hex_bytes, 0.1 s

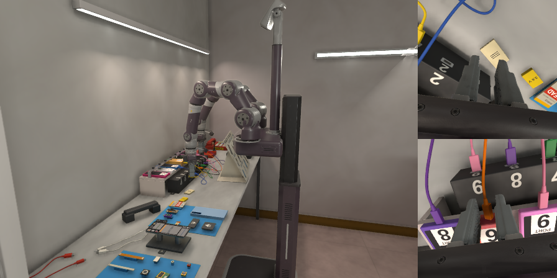R -61 479 1939, 1 100 0, -29 0 -96, 24. L -106 502 1474, 0 100 0, 20 0 -98, 24. Base. Camera 1408, 0 20 98, 100 1 0

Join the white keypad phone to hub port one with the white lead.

7F387875E7F5803799BE781488B7F8800800800BDA800800800
